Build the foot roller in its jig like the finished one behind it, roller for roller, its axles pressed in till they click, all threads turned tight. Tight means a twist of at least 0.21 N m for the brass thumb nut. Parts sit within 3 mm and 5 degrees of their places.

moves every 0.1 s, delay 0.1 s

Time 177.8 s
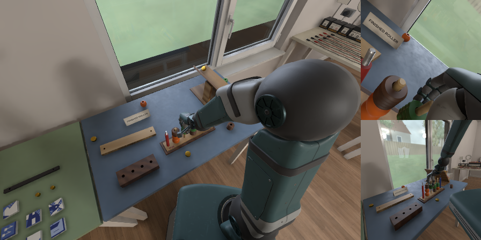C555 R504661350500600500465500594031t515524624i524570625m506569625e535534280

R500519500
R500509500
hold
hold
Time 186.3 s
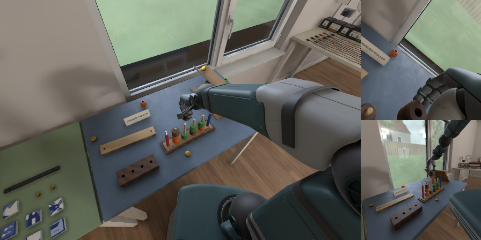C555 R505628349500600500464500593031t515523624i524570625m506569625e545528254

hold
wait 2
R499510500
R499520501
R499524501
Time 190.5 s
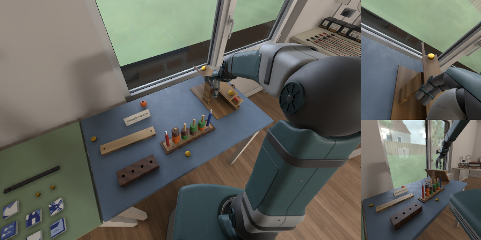C555 R542627386499600493501507600052t515513624i524580625m506580625e545533280

R545502540499508500500
R545504539499507500500
R544506539499507500500
R543508539499506500500
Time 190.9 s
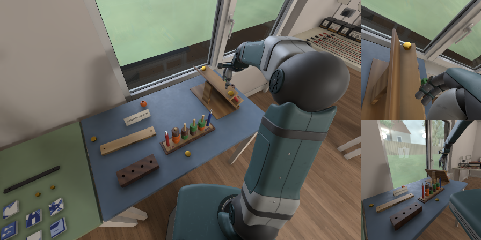C555 R560628403498600490513510599052t515513624i524580625m506580625e550540295

R543510539499506500500
R542513538499506500500
R541517537499505500500
R536523533499504500500
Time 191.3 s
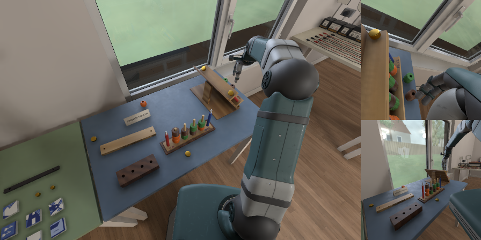C555 R577633419497599488521513597052t515513624i524580625m506580625e558553311

R530526527499503500500
R519525517500502500500
R510521508
R503512502
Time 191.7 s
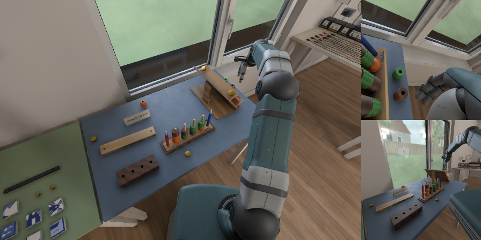C555 R588643429496599486525515596052t515513624i524580625m506580625e564570323

R501504501
hold
hold
B501500500
B510500500
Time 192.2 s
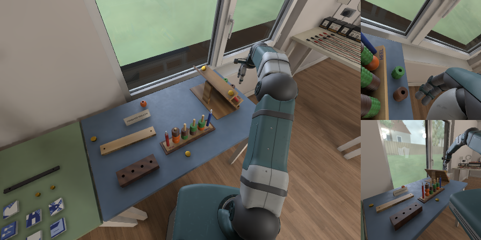C555 R589645430496599487525514596052t515513624i524580625m506580625e564571324

B524500500
B539500499
B545500499
B541500499
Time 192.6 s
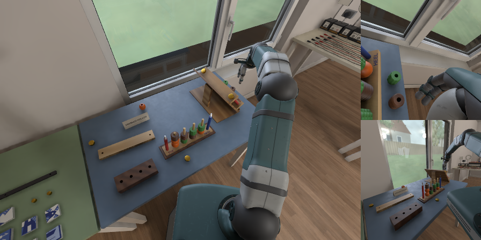C555 R589644430496599487525514596052t515513624i524580625m506580625e565571327

B527500499
hold
hold
hold
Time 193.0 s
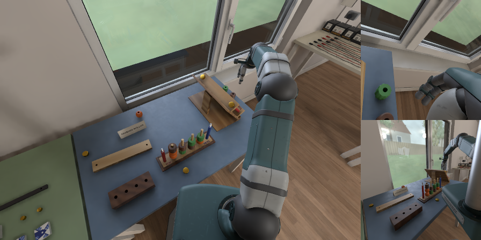C555 R588645429496599486525514596052t515513624i524580625m506580625e564571323

hold
hold
hold
R500511500
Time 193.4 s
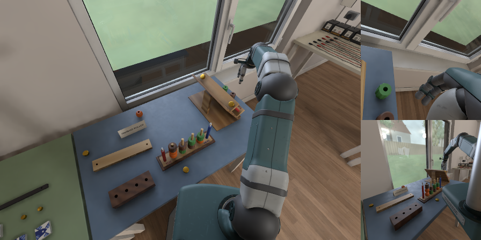C555 R588645429496599487525514596052t515513624i524580625m506580625e564571324

R500523501
R499531501
R499532500
R500533501
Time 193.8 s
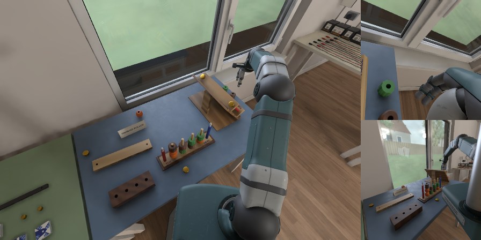C555 R588653430496599486525514596052t515513624i524580625m506580625e565574325

R500534501
R500529501
R499522500
R500512500
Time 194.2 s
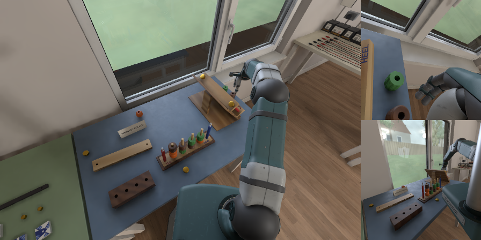C555 R588666430496599486525514596052t515513624i524580625m506580625e565580328

R500504500
hold
hold
R497509500
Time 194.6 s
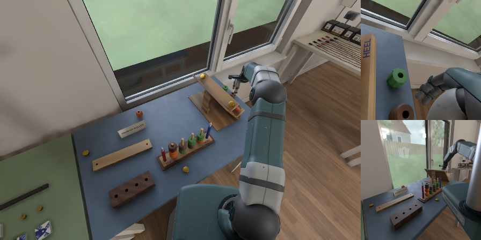C555 R588669430496599487525514596052t515513624i524580625m506580625e566581329

R495518499500499500500
R496521499
R499518500
R500511500
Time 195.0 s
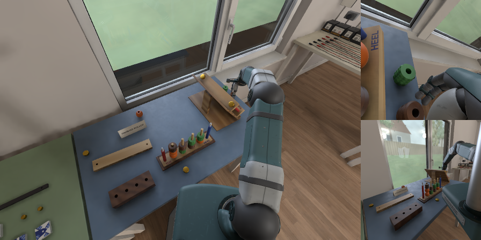C555 R587676430496599486524514596052t515513624i524580625m506580625e565584330

R500504500
hold
hold
Rt500506500i500495500m500495500
hold
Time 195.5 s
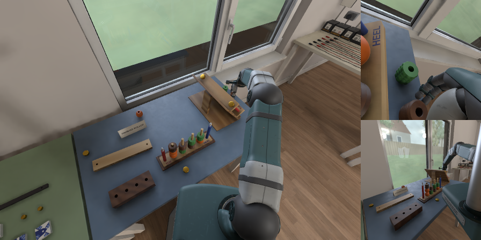C555 R587678430496599487525514596052t515513624i524580625m506580625e565585330

Ri500495500m500495500
Rt500504500i500496500m500495500
Rt500504500i500496500m500495500
Rt500504500i500496500m500495500
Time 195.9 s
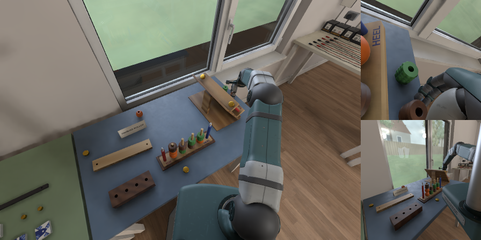C555 R587678430496599487525514596040t515519624i524575625m506574625e565585330

Rt500504500i500496500m500495500
Rt500499500i500496500m500499500
Rt500501499i500501500
Rt500509498i499498499m500496498
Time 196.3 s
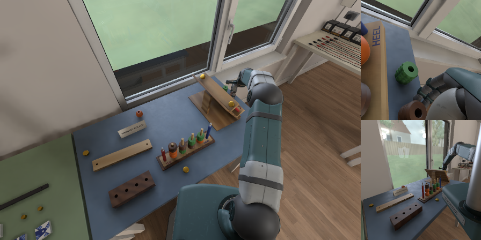C555 R587678430496599487525514596035t515520625i524570625m506570626e565585330

Rt501517497i499495499m500493498
Rt501515497m500493498
R500499500i499493499m500493498
R500492500m500492497
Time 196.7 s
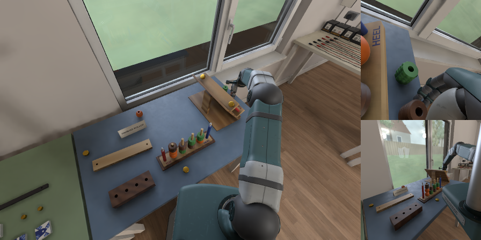C555 R587678430496599487525514596032t515524624i524571625m506570625e565585330

R500483500t501513497
R500470500t501514497i499492498
R500461500m500492498
R499453498t501515497
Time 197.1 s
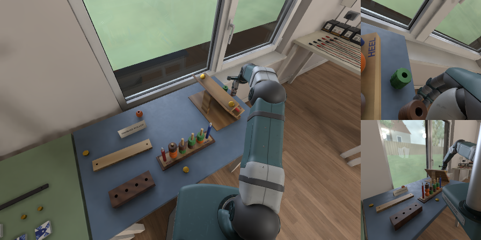C555 R587669430496599487525514596032t515523624i524571625m506570625e565582329

R497448496
R493447490500499500500
R488451484
R483455477500498500500
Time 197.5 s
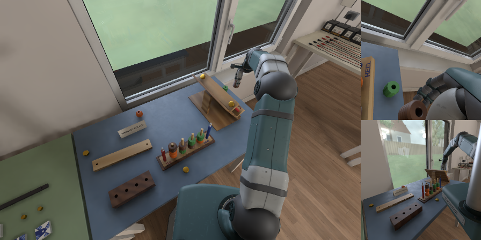C555 R585648427497599487524513596032t515523624i524570625m506570625e563570323

R479460471499497500500t501517496m500491497
R475466465499497500500t501519495i499491498m500490496
R473472462499497500500
R471477460499497500500
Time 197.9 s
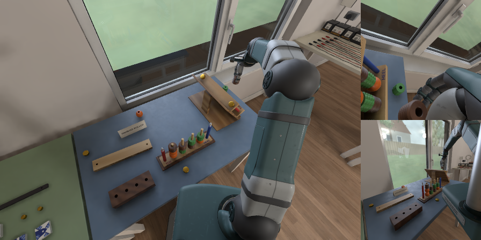C555 R576632414497599487520513597031t515523624i524570625m506570625e558553311

R469482459499496500500
R468486458499496500500
R468489457499495500500
R467491456499495500500
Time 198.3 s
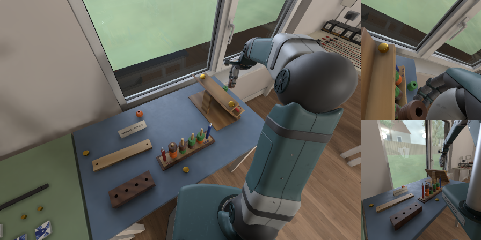C555 R563624397498599487515513598031t515523624i524570625m506570625e552540294

R467494456499495500500
R466496456499494500500
R466498456499493500500
R466499456499493500500
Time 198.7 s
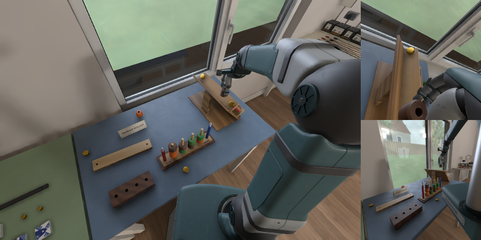C555 R550622378499599487506513599031t515523624i524570625m506570625e547532277

R466500456499493500500
R466502455499492500500
R466503456500491500500
R467504459500491500500
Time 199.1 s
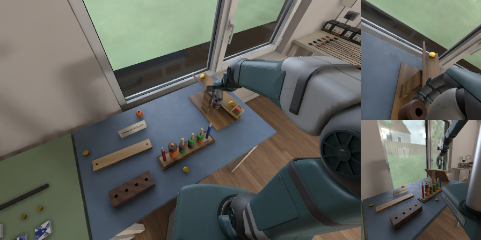C555 R537622359501599487495514599031t515523624i524570625m506570625e545529260

R469505462499491501500
R476505471499493501500
R482503480499495501500
R488502489499497500500
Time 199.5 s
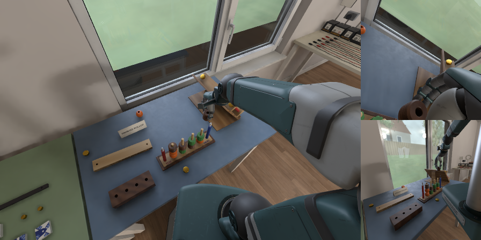C555 R527624345503599487484513598031t515523624i524570625m506570625e546528247

R493501495
R496500498
R498500499500500500500
hold
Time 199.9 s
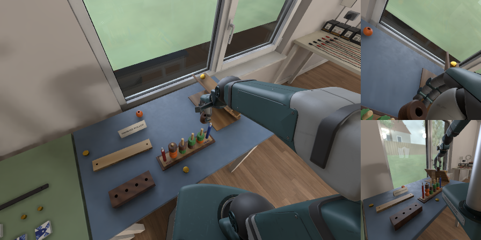C555 R525624342502599486482514597031t515523624i524570625m506570625e547529245

hold
R500511500
R500523501500500500500
R500530501
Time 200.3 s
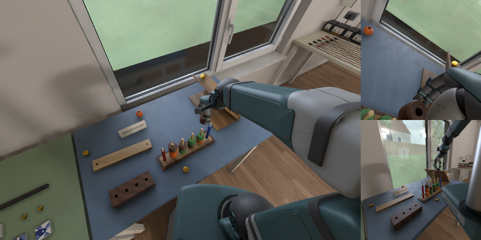C555 R524628342502599486482514597031t515523624i524570625m506570625e547529246

R500530501
R500526500
R500519500
R500513500
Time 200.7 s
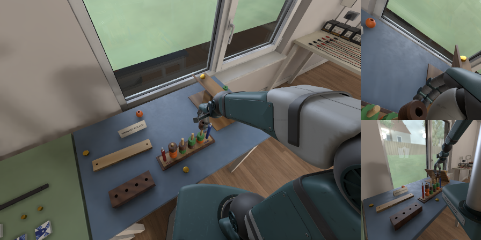C555 R524639343503599486482514597031t515523624i524570625m506570625e545528254

R500511500
R500512500
R500516500
R500520500
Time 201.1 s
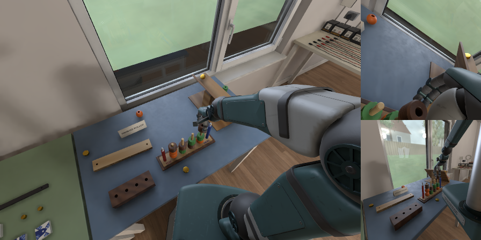C555 R524644343502599486482514597031t515523624i524570625m506570625e544528258

R500522500
R500519500
R500515500
R500509500
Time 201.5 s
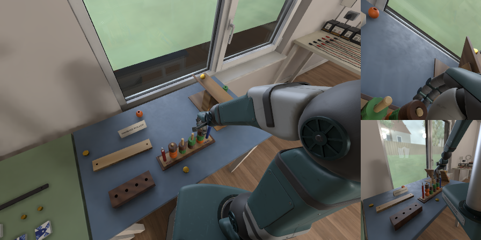C555 R524653343502599486481514597031t515523624i524570625m506570625e543529266

hold
hold
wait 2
R501499500t501509498i499496499m500495499
R501496500t500499500i500499500m500499500
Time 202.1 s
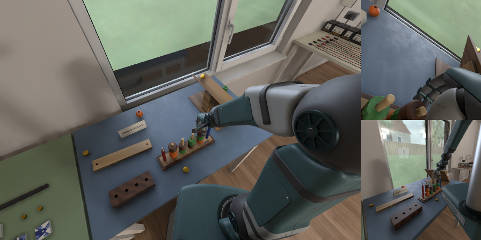C555 R524654343502599486481514597031t515523624i524570625m506570625e543530268

R500488500t500498500i500502500m500502500
R500480500t500496500i500504500m500504500
R499476500t500492500i500510500m500511500
R497477501500499500500t500492500i500510500
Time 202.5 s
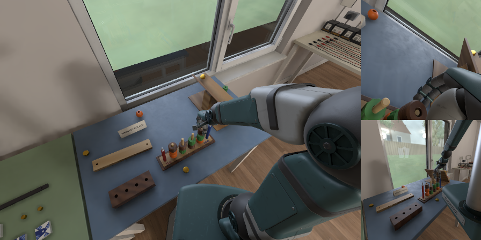C555 R524649343502599486482514597038t515520624i524573625m507573625e543529264

R489484506499497500500i500505500m500506500
R479490512499494500500t500498500
R466496519498492500500
R457500523498490500500
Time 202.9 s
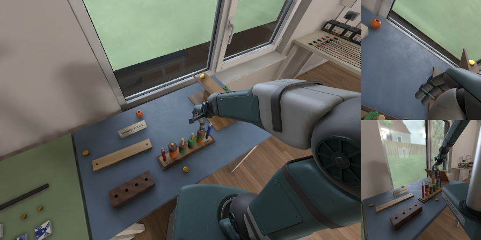C555 R518642346504599486476515596052t515513624i524580625m507581625e544529261

R452503525498490500500
R450505525498490500500
R450507525498491500500
R449509525499492500500
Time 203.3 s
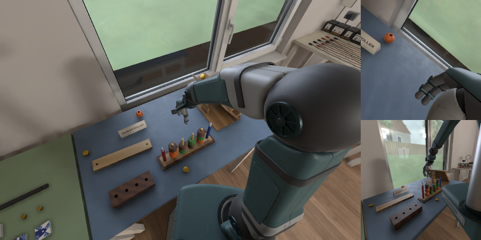C555 R499644357507598483463519591052t515513624i524580625m507581625e537532275

R449510525499492500500
R450510525499493500500
R451510525498494500500
R451511525498494499500
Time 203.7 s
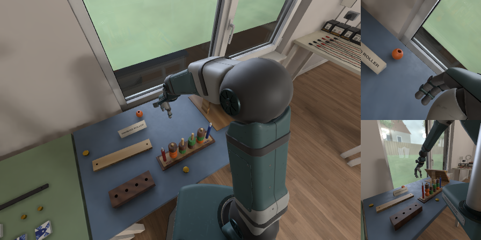C555 R479648367510598481453521586052t515513624i524580625m507581625e526539289

R451513524499494499500
R452514524499495500500
R452514524499496500500
R453515525499496500500
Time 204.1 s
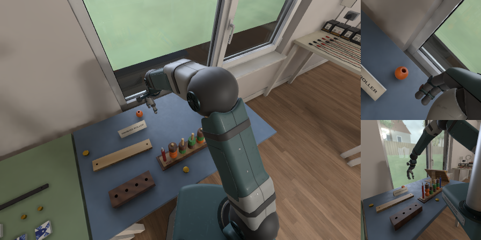C555 R459653378514597479447525581052t515513624i524580625m507581625e514551301

R453517524499495499500
R457519523499496499500
R464519519500497500500
R473519514500498500500
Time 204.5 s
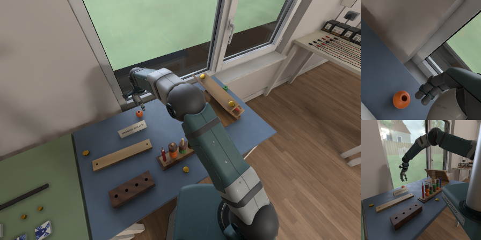C555 R442659386517596478443528577052t515513624i524580625m507581625e502570311

R485517508
R494516503
R499511501
R500507500
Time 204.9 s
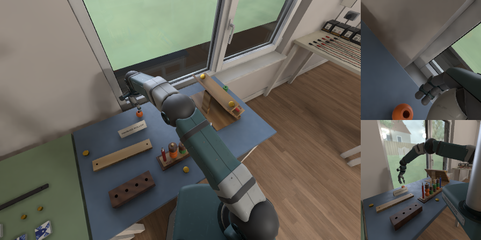C555 R434667390517596478441528576052t515513624i524580625m507581625e497582315

hold
hold
hold
hold
R501507499
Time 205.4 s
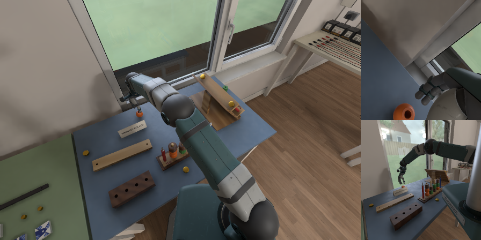C555 R434669390517596478441528576052t515513624i524580625m507581625e497583316

R501515499
R501520499
R500520499
R501517499
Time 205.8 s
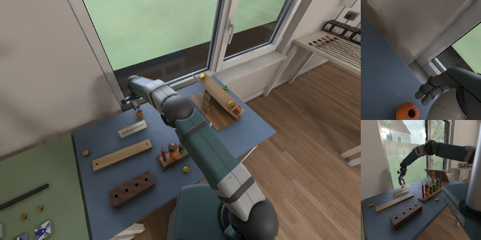C555 R434674390517596478441528576052t515513624i524580625m507581625e496585316

R500513500
R500508500
hold
hold
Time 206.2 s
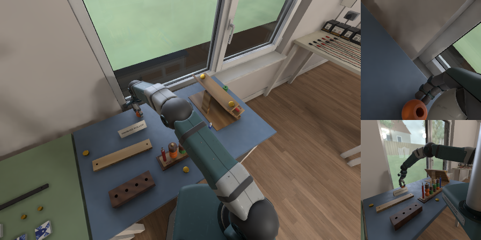C555 R434680390517596478441528576052t515513624i524580625m507581625e496588317

hold
Rt500506500i500495500m500495500
hold
Ri500495500m500495500
Rt500504500i500495500m500495500
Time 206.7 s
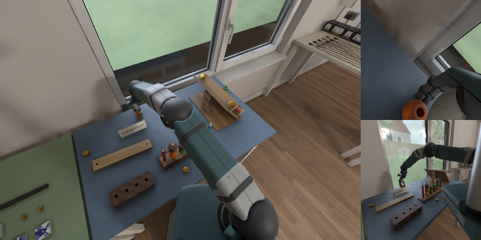C555 R434679390517596478441528576045t515517624i524577625m507577625e496588317

Rt500504500i500495500m500495500
Rt500504500i500495500m500495500
Rt500499500i500495500m500494500
Rt500504499i499499500m500498499
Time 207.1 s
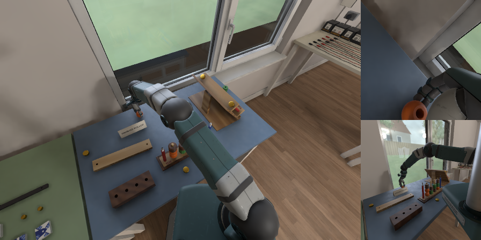C555 R434679390517596478441528576037t515520625i524572625m506572626e496588317

Rt501513497i499496499m500496498
Rt502522495i499494498m500494497
R501495500i499492498m499492497
R501487500t501519496i499490498m499490497
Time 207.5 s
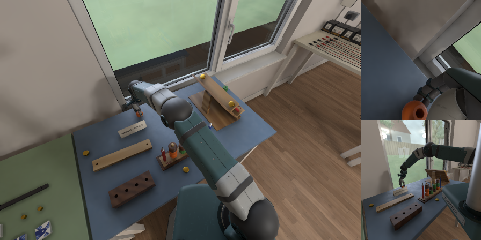C555 R434679390517596478441528576034t515522624i524571625m507571625e496588317

R501479499
R501474499
R506469496
R516467489500501500500
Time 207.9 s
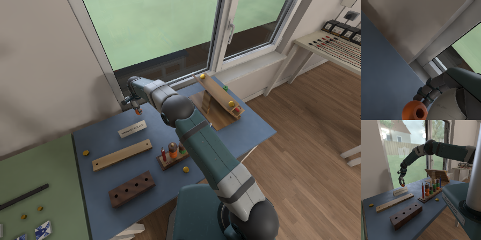C555 R435672390517596478441528576034t515522624i524571625m506571625e497583316

R526467482500502500500
R533467477500502500500
R537469474500502500500
R540471473499503499500
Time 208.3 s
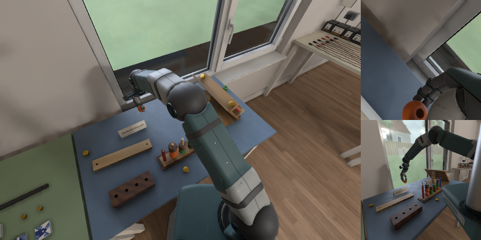C555 R444658383516596478443527577034t515522624i524570625m506571625e504565309

R541473472499503499500
R541475472499504500500
R542476472499504500500
R543476472499504499500
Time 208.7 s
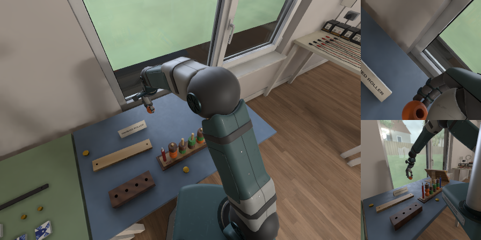C555 R461647371515596478447527580034t515522624i524570625m506571625e516547297

R543477472499504499500
R543478471499504499500
R543478471499505500500
R543478472499506500500
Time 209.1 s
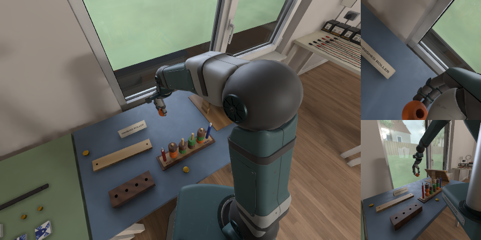C555 R479637359514596477451527583034t515522624i524570625m506571625e528536283

R544479472499506500500
R544480472499506499500
R543480472499507499500
R542481474499507499500
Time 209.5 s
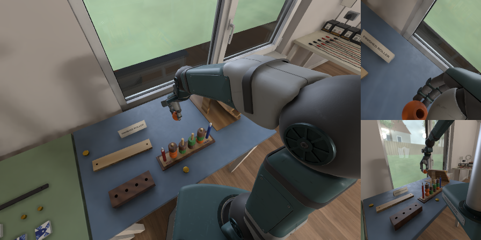C555 R496628347511596475459527587033t515522624i524570625m506571625e539529265

R536484478500506499500
R526489485500505500500
R517493491499504500500
R510496496
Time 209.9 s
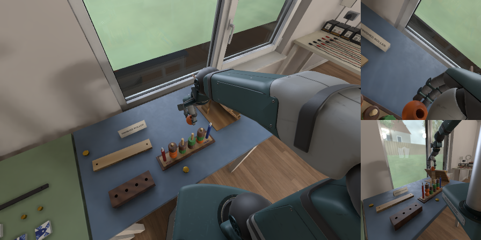C555 R510622337509596475467527591033t515522624i524570625m506571625e547528249

R506497498
hold
R501500501500500500500
hold
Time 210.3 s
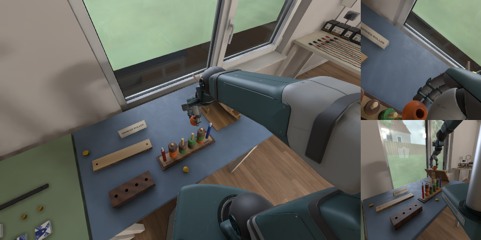C555 R513621336509596474469528591033t515522624i524570625m506571625e547528247

hold
hold
R500510500
R500522500
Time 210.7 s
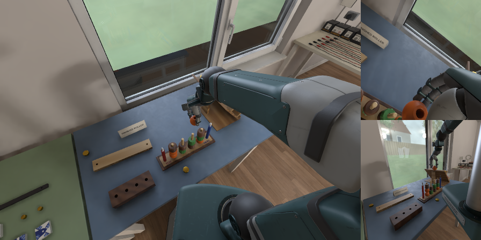C555 R513621336509596474469527591033t515522624i524570625m506571625e547528247

R500531500
R500533500
R500532499
R500529500
